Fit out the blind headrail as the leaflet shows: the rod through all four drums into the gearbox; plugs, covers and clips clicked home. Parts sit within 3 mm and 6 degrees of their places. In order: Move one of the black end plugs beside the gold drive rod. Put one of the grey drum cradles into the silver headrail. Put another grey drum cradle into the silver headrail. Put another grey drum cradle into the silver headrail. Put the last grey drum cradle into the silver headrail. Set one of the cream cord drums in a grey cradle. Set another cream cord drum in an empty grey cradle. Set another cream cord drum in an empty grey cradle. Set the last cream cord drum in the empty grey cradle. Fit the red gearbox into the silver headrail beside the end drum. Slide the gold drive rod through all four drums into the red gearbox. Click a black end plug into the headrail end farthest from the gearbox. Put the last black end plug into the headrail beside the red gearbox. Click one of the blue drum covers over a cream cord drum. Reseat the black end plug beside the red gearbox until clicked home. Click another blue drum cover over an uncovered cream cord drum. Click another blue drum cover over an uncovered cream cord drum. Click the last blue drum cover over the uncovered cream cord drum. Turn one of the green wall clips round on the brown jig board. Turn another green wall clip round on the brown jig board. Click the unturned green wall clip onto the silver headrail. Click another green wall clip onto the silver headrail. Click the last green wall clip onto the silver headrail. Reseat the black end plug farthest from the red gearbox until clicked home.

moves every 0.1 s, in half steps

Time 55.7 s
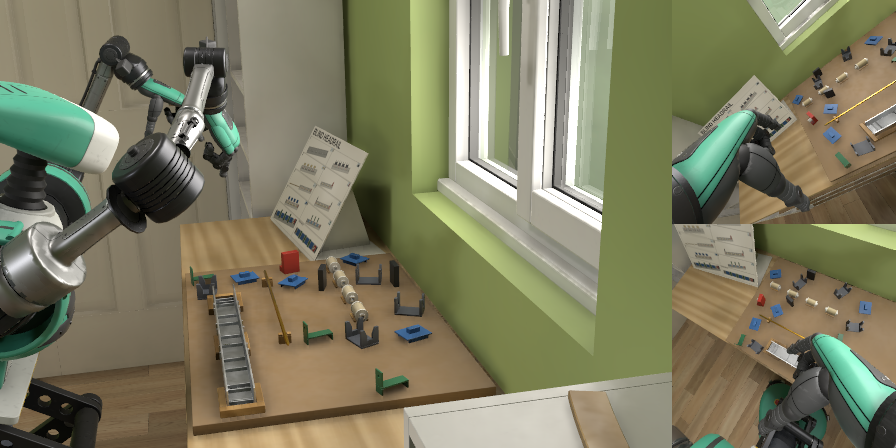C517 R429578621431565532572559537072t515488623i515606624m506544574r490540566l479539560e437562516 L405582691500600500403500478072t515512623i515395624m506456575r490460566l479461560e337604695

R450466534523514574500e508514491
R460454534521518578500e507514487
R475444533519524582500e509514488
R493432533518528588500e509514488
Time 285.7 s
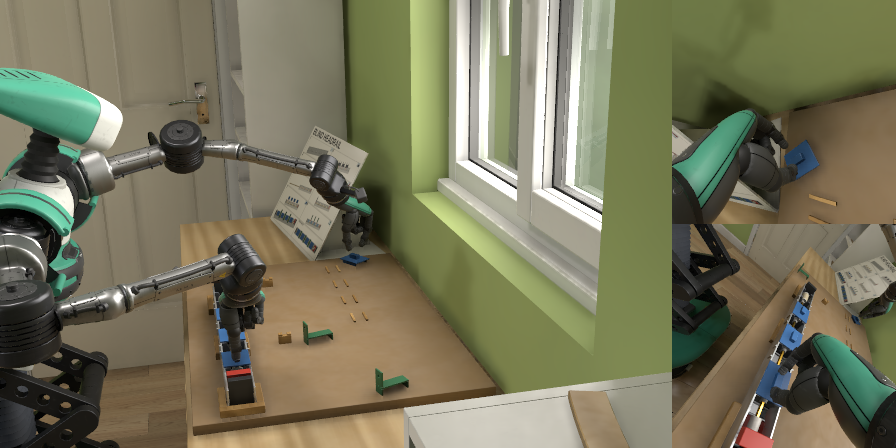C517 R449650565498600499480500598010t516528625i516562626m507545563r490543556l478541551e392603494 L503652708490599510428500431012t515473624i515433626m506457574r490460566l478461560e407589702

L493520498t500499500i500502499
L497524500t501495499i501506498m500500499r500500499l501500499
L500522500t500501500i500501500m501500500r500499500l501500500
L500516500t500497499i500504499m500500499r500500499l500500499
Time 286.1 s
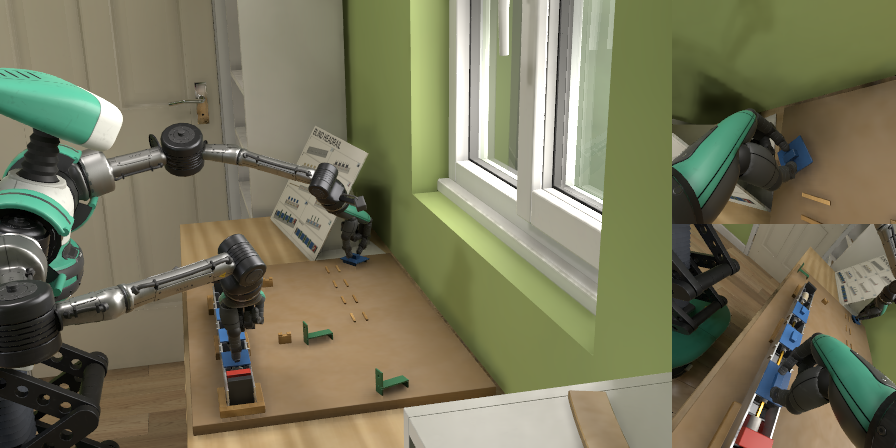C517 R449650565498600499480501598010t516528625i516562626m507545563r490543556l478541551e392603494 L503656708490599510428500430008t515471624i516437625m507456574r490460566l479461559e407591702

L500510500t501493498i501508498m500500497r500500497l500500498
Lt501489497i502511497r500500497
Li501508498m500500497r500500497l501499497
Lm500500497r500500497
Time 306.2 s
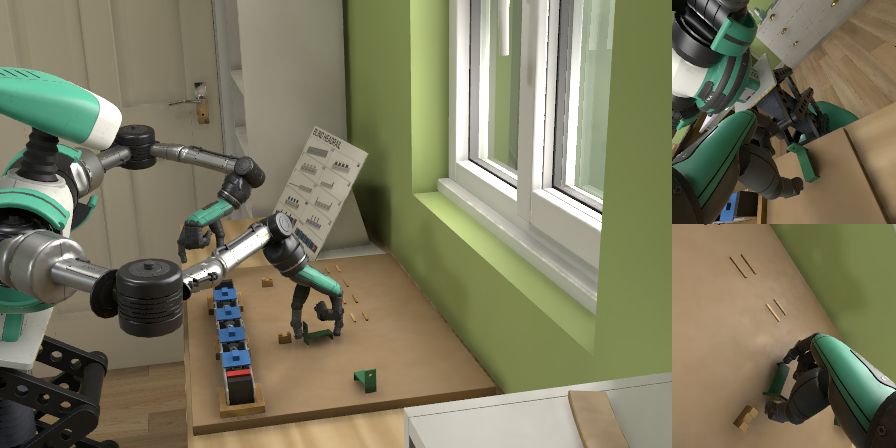C517 R483660602493598481592514538041t515508624i515585625m506543574r490540566l478539560e427608525 L416648684493598480592514537041t515492625i515415625m506457574r490460566l479460559e371595737

hold
Rt500505500i500495500
hold
Rt500505500i500495500
Rt500504500i500495500
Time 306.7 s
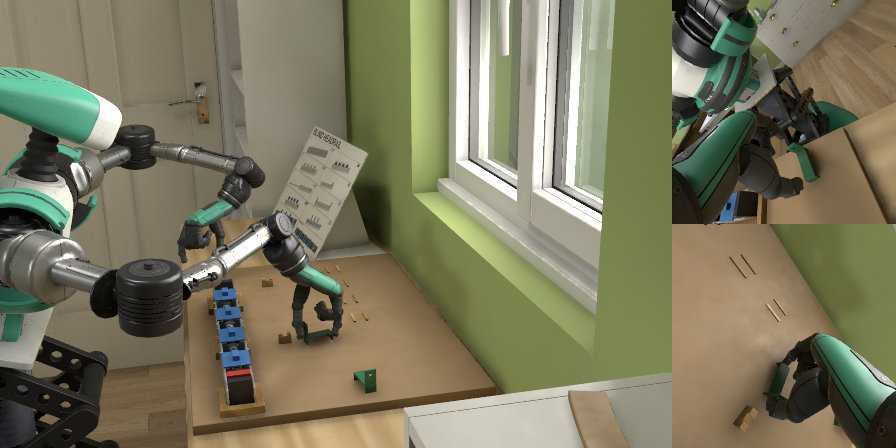C517 R483660602493598481592514538034t515513624i515581625m506543574r490540566l478539560e427608525 L416648684493598480592514537041t515492625i515415625m506457574r490460566l479460559e372595737

Ri500495500
Ri501496500
Rt501511499i502490499m500500498r500501498l501500498
Rt501518497i502482497m500500497r500500497
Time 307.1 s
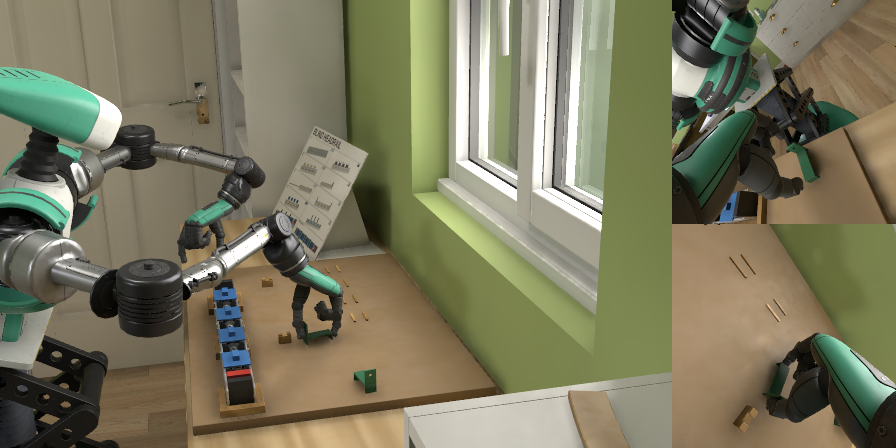C517 R483660602493598481592514538032t515514624i515579626m506543574r490540566l479539559e427608525 L416648684493598480592514537041t515492625i515415625m506457574r490460566l479460559e372595737

Rt502520497i502481497m500500497r500500497l501500497
Rt502521497i502479496m500500497r500500497
Ri502478496m500500497r500500497l501500497
R497498500m500500497r500500497
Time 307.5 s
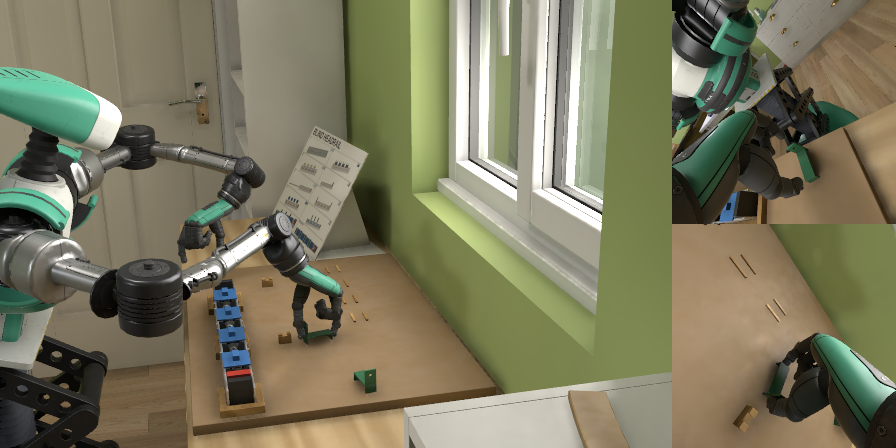C517 R483660602493598481592514538030t515515624i515578625m506543570r490540562l479539556e427608525 L416648684493598480592514537041t515492625i515415625m506457574r490460566l479460559e372595737

R497492500t501521496m500500497r500500497l500500498
R500482500i502479496m500500497r500500497l500500498
R500478500500494500500
R500484500499482498500m500500497r500501498l500501498
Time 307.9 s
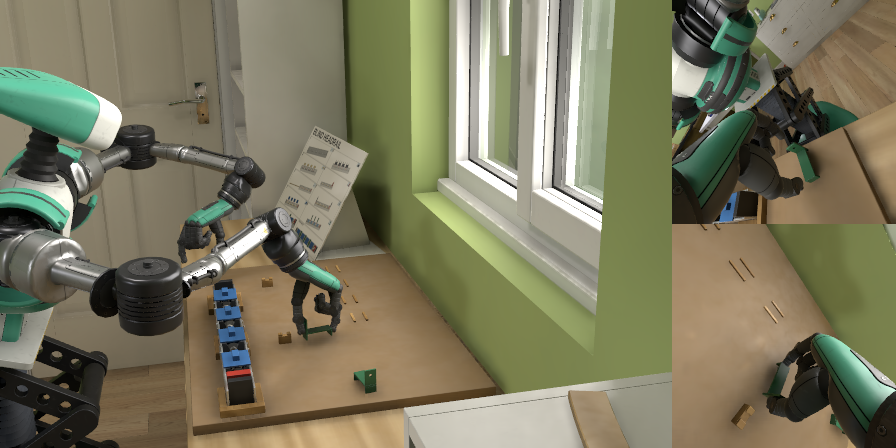C517 R483657602493598481591514539030t515515624i515578625m506543566r490540558l479539553e427608525 L416648684493598480592514537041t515492625i515415625m506457574r490460566l479460559e372595737

R498490501499468498500
R498492501500456500500e492492483
R500492503500446500500m500501499r499501499l500501499
R501494502500438500500
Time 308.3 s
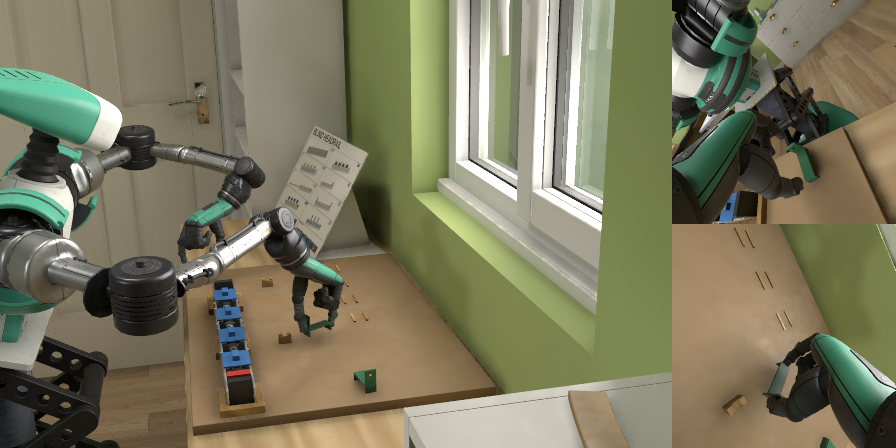C517 R483655603500598479575514565031t515515624i515578625m506544564r490541557l479540552e425607522 L416649684493598480592514537041t515492625i515415625m506457574r490460566l479460559e372595737

R501494502500434500500
R500496503500434500500m500501499r500502499l500501499
R500498503500434500500
R501500502500434500500
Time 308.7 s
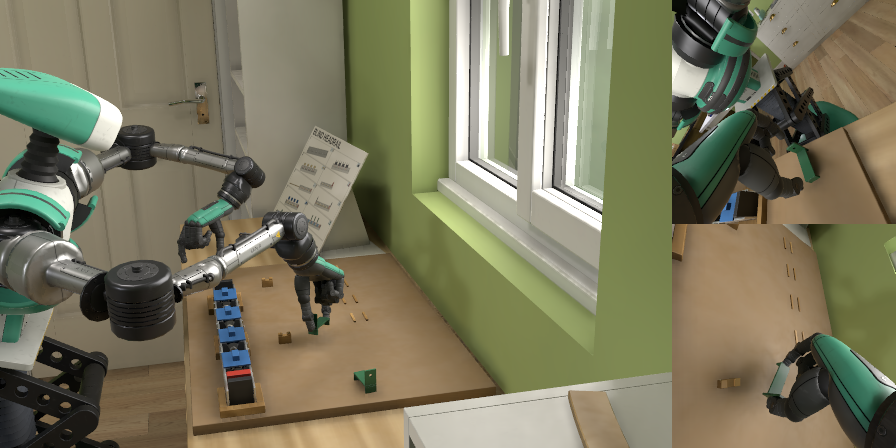C517 R484655603509598482536514592031t515515624i515578625m506545563r490543556l478542551e425608521 L416648684493598480592514537041t515492625i515415625m506457574r490460566l479460559e371595737

R502500503500434500500
R500502503500434500500e510504520
R501502502500438500500
R501504502500448500500
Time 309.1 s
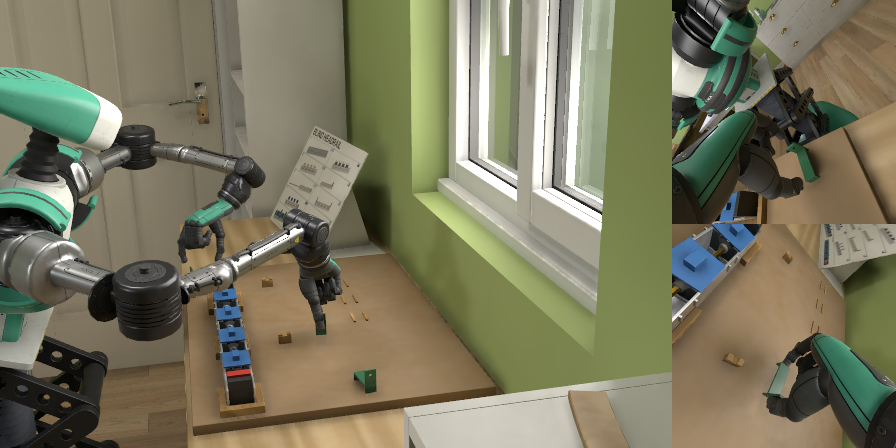C517 R484655604516598488490513599031t515515624i515578625m506545562r490543556l478542550e427609525 L416648684493598480592514537041t515492625i515415625m506457574r490460566l479460559e371595737

R500506500500460500500
R500504500499470498500
R500502500499480498500
hold
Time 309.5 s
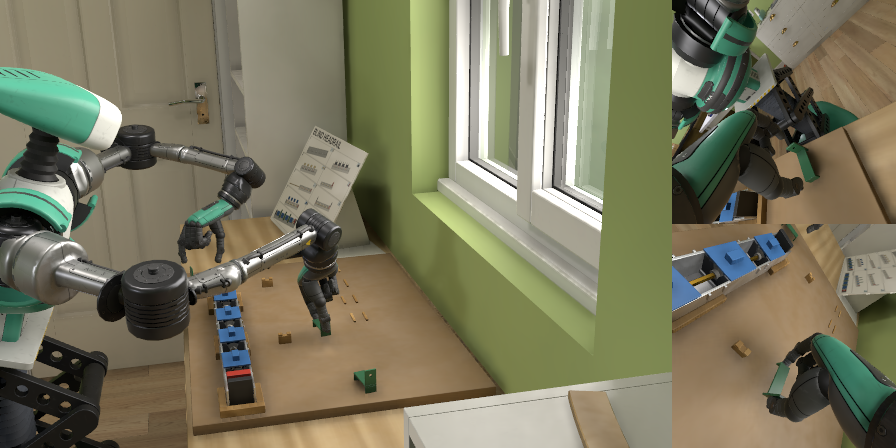C517 R484656605519598492467514594031t515515624i515578625m506545562r490543556l478542550e428611528 L416648684493598480592514537041t515492625i515415625m506457574r490460566l479460559e372595737

hold
hold
R499502498501500502500
R499506498502500503500
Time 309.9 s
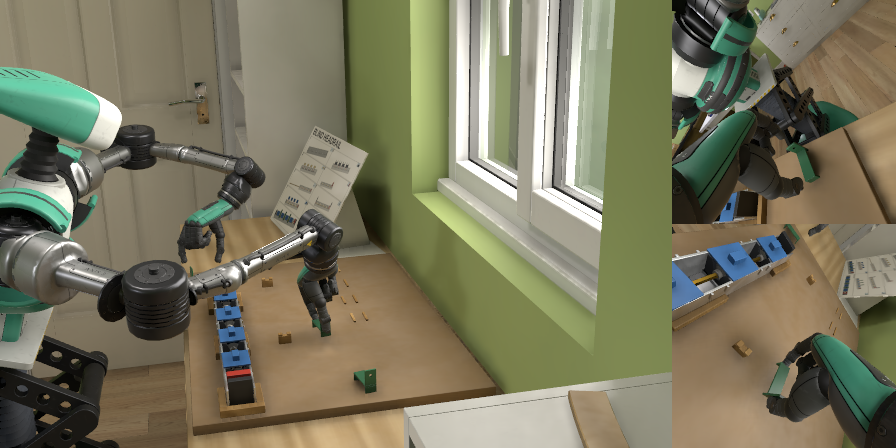C517 R484656605518598493467513593031t515515624i515578625m506545562r490543556l478542550e428611528 L416648684493598480592514537041t515492625i515415625m506457574r490460566l479460559e372595737

R500510497502500503500
R500510500
R500512500
R500512500
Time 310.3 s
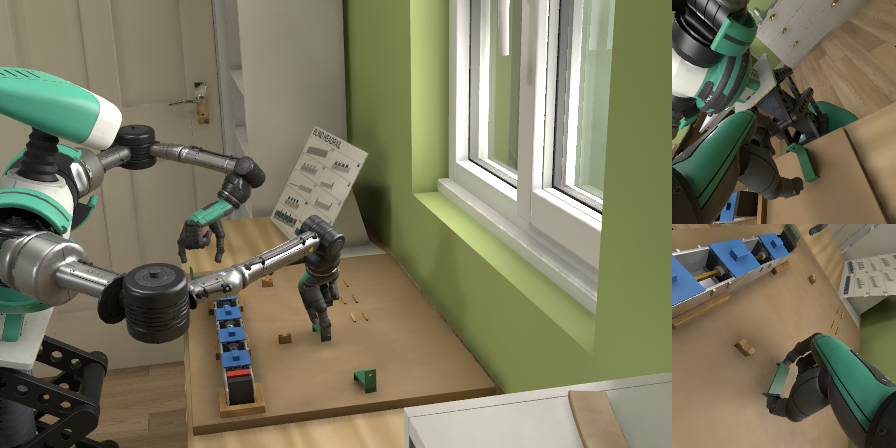C517 R484659604517598494466512593031t515515624i515578625m506545562r490543556l478542550e428612528 L416648684493598480592514537041t515492625i515415625m506457574r490460566l479460559e372595737

R499512498
R499510498500498500500
R500506500
R500498500500500500500
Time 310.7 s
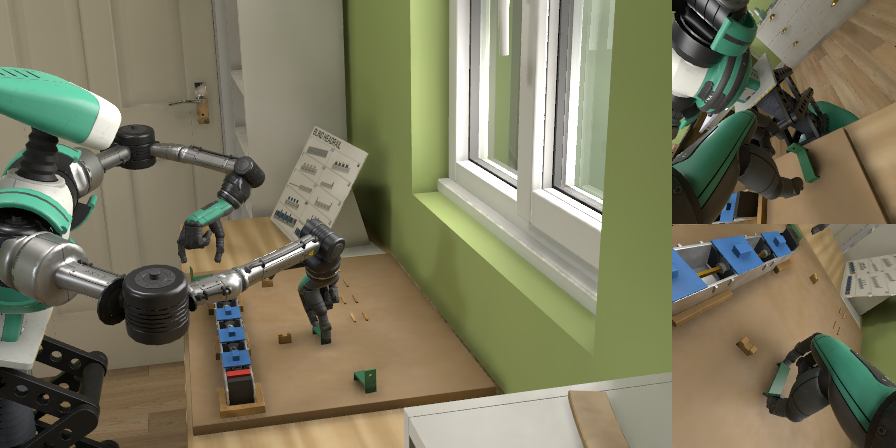C517 R484660604517598494466511593031t515515624i515578625m506545562r490543556l478542550e428613528 L416648684493598480592514537041t515492625i515415625m506457574r490460566l479460559e371595737

hold
hold
hold
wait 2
R500500500498500501500 L502506499500502500500
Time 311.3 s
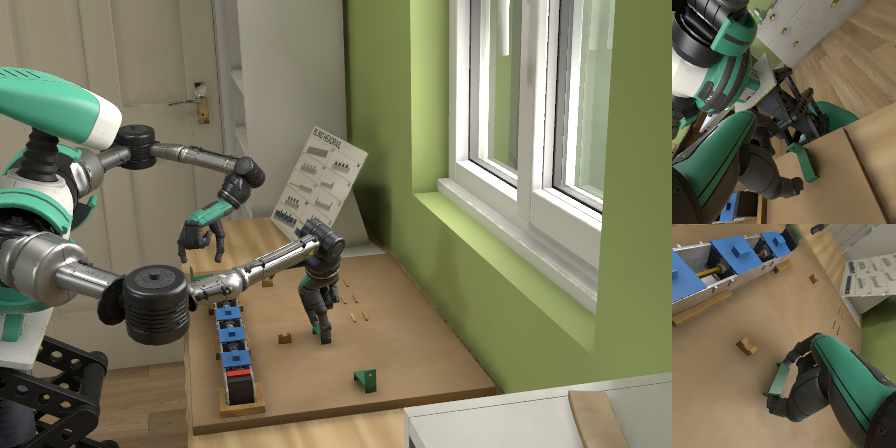C517 R484660604517598494466511593031t515515624i515578625m506545562r490543556l478542550e428613528 L416648684493598480592514537041t515492625i515415625m506457574r490460566l479460559e372595737

L503514498500504500500
L502526499
L500534500
L500536500
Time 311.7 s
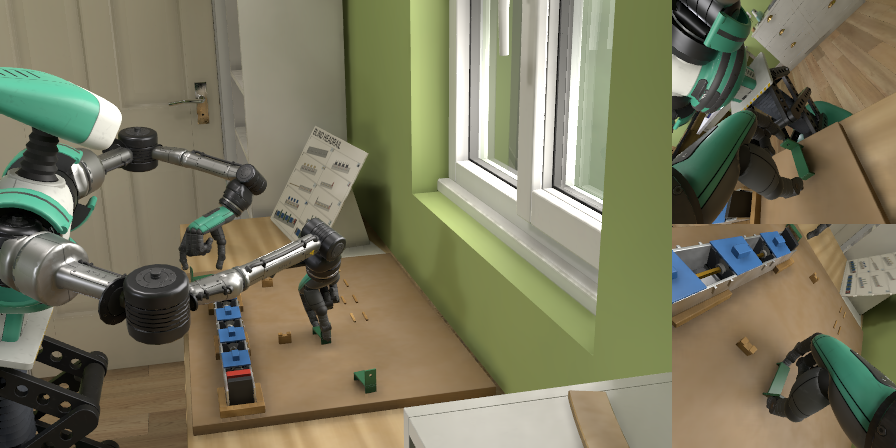C517 R484660604517598494466512593031t515515624i515578625m506545562r490543556l478542550e428613529 L416654683492598481592514536041t515492625i515415625m506457574r490460566l479460559e373597736

L500532500
L499524498
L499514498
hold
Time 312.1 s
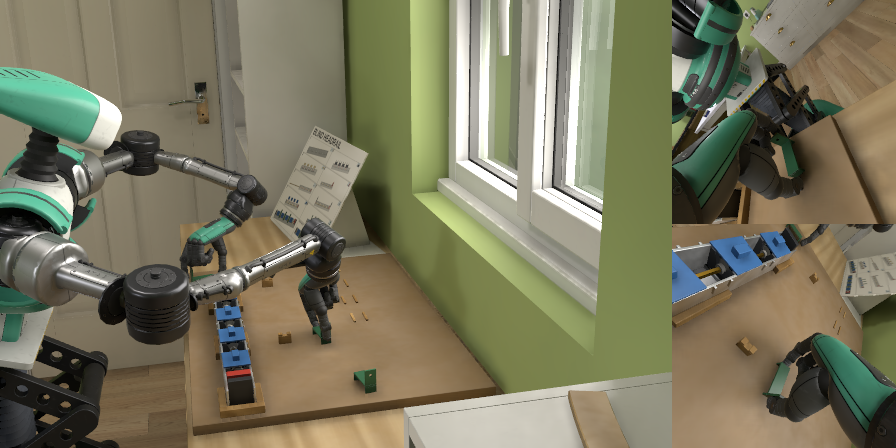C517 R484660604517598494466512593031t515515624i515578625m506545562r490543556l478542550e428613529 L417659683493598481592514536040t515491624i515415625m506457574r490460566l479460559e374599736

L498502501
hold
hold
hold
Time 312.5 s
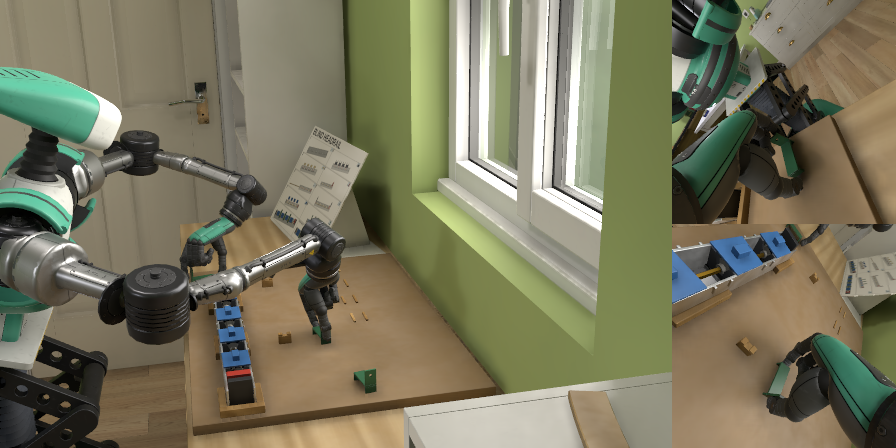C517 R484660604517598494466512593031t515515624i515578625m506545562r490543556l478542550e428613529 L417659683493598481592514536040t515491624i515415625m506457574r490460566l479460559e373599736

hold
Lt501501500
Rt500516498i502484498 Lt501498500i500504501
Rt500505500i501495500 L500500500t500496500i500506500
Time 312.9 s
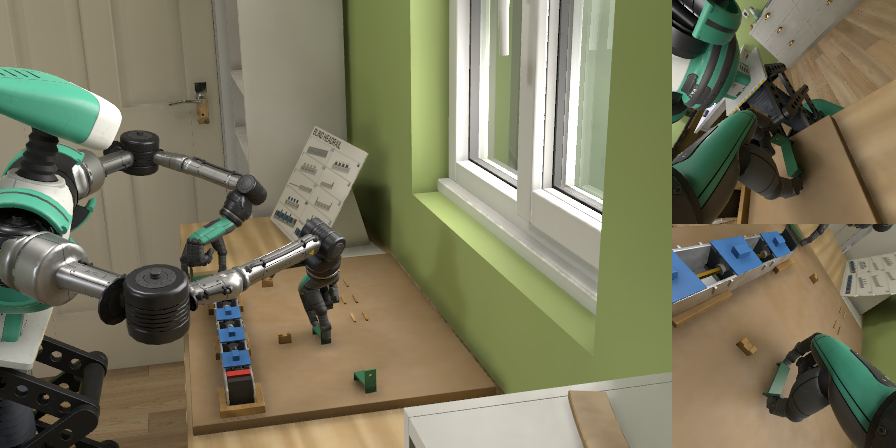C517 R484660604517598494466512593032t515515624i515578626m506545562r490543556l478542550e428613529 L417659683493598481592514536039t515491624i515417626m506457574r490460566l479460559e373599736

Rt500499500i500501500 L500498500
Rt500499500i500501500 Lt500496500i500505500
Rt500499500i500502500 Lt500497500i500505500
Rt500498500i500502500 Lt500497500i500505500
R500496500t500495500i500505500m500499502r500499501l500499501 Lt501494500i501506500m500500499
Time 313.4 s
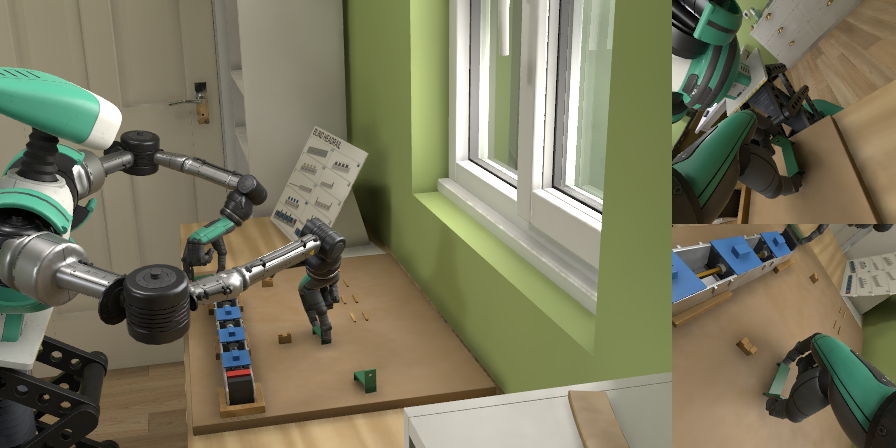C517 R484660604517598494466512593036t515512625i515581626m506545562r490543556l478542550e428613529 L417659683493598481592514536033t514488625i515422625m506457574r490460566l479460559e373599736

R500480500m500499506r500499502l501497503 Lt501486498i501513498m500500497r500500497l500500498
R500462500t500497500r500498506l500499504 Lt502479497i502519496
R497450500m500500506r500499504l500499503 Lm500500497r500500497l501500497
R497448500m500500506r500499507l501500505 Lt501478496i502521495m500500497r500500497
